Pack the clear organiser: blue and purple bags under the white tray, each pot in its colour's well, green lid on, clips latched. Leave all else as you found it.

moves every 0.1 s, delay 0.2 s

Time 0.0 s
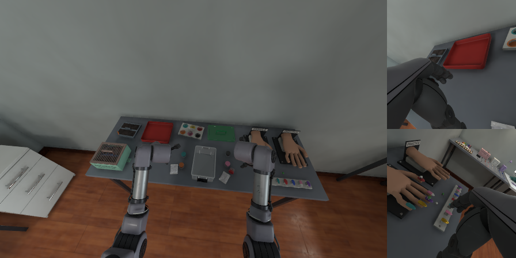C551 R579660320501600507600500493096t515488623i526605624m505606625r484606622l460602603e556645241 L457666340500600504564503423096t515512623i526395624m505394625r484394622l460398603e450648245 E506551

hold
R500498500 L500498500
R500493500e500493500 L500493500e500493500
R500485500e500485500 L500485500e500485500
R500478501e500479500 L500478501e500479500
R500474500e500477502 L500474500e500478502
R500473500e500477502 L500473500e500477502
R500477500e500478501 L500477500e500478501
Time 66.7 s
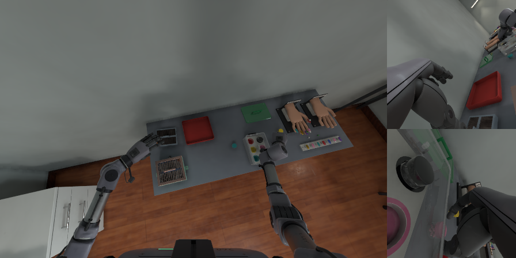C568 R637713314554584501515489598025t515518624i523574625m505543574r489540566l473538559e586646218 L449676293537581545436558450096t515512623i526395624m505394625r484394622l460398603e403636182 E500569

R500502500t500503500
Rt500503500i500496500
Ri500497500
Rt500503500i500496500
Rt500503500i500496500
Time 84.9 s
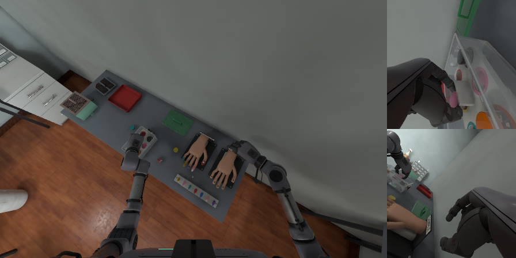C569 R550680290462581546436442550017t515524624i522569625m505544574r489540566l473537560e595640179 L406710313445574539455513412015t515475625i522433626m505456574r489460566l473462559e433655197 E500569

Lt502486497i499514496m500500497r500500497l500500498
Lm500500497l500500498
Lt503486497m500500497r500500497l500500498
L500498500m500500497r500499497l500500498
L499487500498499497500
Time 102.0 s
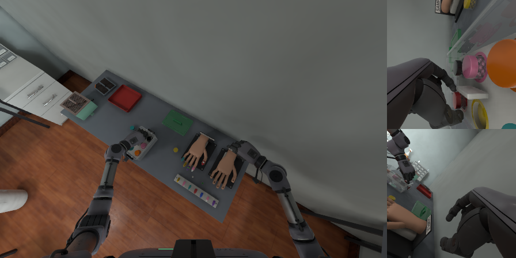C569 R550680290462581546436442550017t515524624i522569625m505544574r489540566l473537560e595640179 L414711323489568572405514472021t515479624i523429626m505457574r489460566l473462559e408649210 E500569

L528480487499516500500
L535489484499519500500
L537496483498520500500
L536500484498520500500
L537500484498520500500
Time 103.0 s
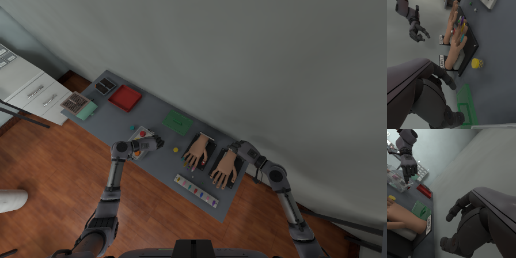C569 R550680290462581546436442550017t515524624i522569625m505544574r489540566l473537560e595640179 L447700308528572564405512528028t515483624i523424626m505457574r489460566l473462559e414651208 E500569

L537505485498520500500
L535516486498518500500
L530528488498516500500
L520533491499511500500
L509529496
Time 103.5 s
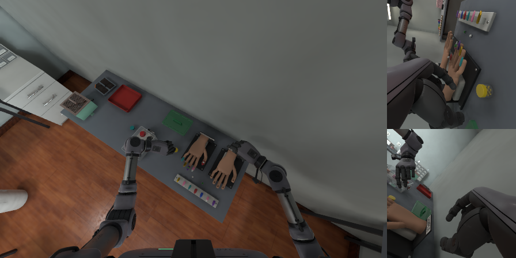C569 R550680290462581546436442550017t515524624i522569625m505544574r489540566l473537560e595640179 L465705300547574549419513558028t515483624i523424626m505457574r489460566l473462559e429654214 E500569

L501517499499501501500
L499507500
hold
hold
L500507499
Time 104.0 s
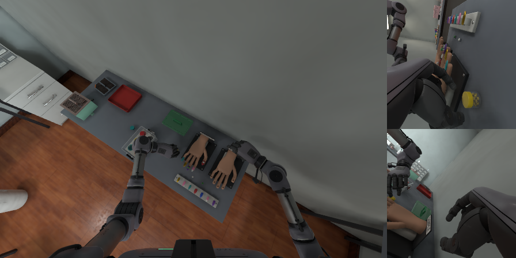C569 R550680290462581546436442550017t515524624i522569625m505544574r489540566l473537560e595640179 L469715298550574545424513563028t515483624i523424626m505457574r489460566l473462559e435654219 E500569

L500513500
L500515500
L500511500
hold
hold
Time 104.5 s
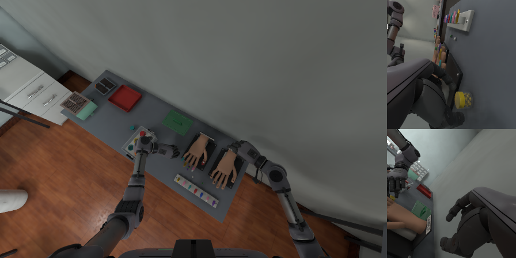C569 R550680290462581546436442550017t515524624i522569625m505544574r489540566l473537560e595640179 L469719298550574545424513563028t515483624i523424626m505457574r489460566l473462559e436654220 E500569

L500500500
hold
Lt501497500i500503500
Lt500494500i499506500
Lt500494500
Lt500495500i499506500
Lt500496500i499506500
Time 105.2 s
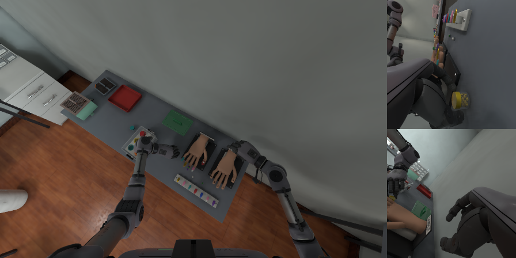C569 R550680290462581546436442550017t515524624i522569625m505544574r489540566l473537560e595640179 L469720298550574545424513563024t515480624i523427626m505457574r489460566l473462559e436654221 E500569

Lt500496500i499506500
Lt500496500i499507500
Lt501497499i500504498
Lt501492498i499509497m500500498r500500498l500500499
Lt502486496i499513495m500500497r500500497l500500497
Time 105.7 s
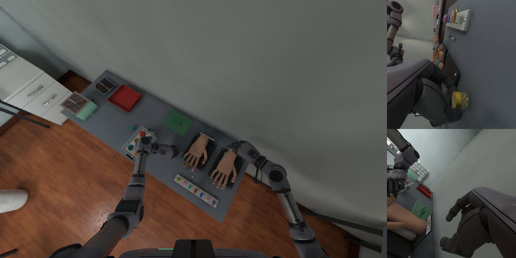C569 R550680290462581546436442550017t515524624i522569625m505544574r489540566l473537560e595640179 L469720298550574545424513563015t515475625i522434627m505457574r489460566l473462559e436654221 E500569

Lt502485496i499514496m500500497
Lm500500497r500500497
Lm500500497r500500497l500500498
Li499515495m500500497l500500498
Lm500500497r500500497l500500498
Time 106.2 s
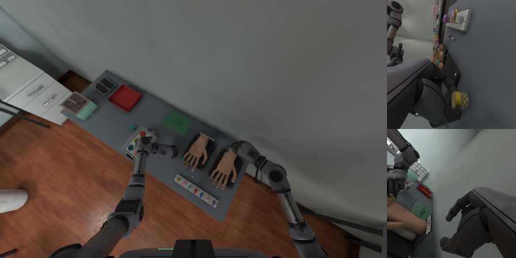C569 R550680290462581546436442550017t515524624i522569625m505544574r489540566l473537560e595640179 L469720298550574545424513563013t514474624i522435626m505456570r489460562l473462556e436654221 E500569

L500498500m500500497l500499498
L499485500
L498471500500498500500m500500497r500499498l500499498
L494463501500494500500
L489461502500490500500
L483467503500486499500m500499498r500499499l500499498
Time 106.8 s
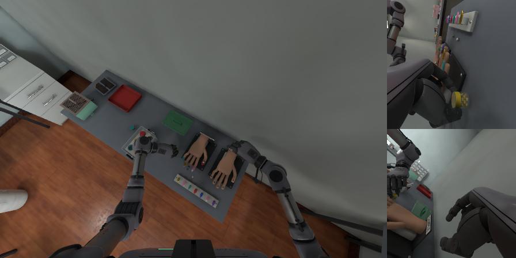C569 R550680290462581546436442550017t515524624i522569625m505544574r489540566l473537560e595640179 L469714298549574545423513562013t514474624i522435625m505456566r489460558l473461553e435654218 E500569

L479475503500482499500
L478485503500480499500
L478490504501480500500r500499499
L478495505501480500500
L478498505501480500500
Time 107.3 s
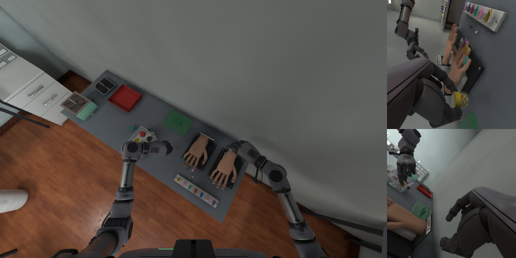C569 R550680290462581546436442550017t515524624i522569625m505544574r489540566l473537560e595640179 L461700299538575555411513544014t514474624i522435625m505455563r488458557l472460551e426654206 E500569

L478500504500480499500
L477500504500480500500
L478500505500480500500
L478500505501479500500
L478500505501479500500
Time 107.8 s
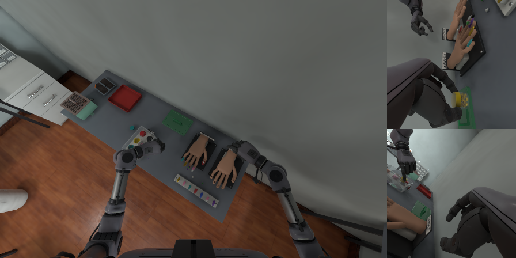C569 R550680290462581546436442550017t515524624i522569625m505544574r489540566l473537560e595640179 L448698302515575565401514506014t514474624i522435625m505455563r488457556l472460550e419652196 E500569

L478500505500480501500
L478500506500479501500
L478501506500479500500
L478500505501479500500
L478500506500479501500
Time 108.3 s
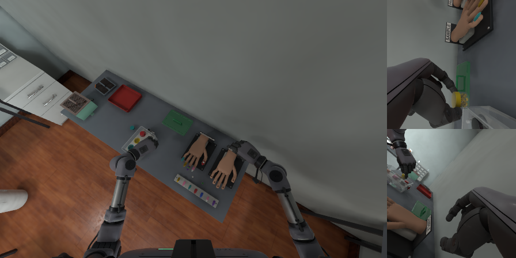C569 R550680290462581546436442550017t515524624i522569625m505544574r489540566l473537560e595640179 L435698305490575566405513471014t514474624i522435625m505455563r488457556l472460550e421651189 E500569

L479501506500480501500
L478501507500479500500
L477501506500479500500
L477501506500479501500
L478501507500479501500
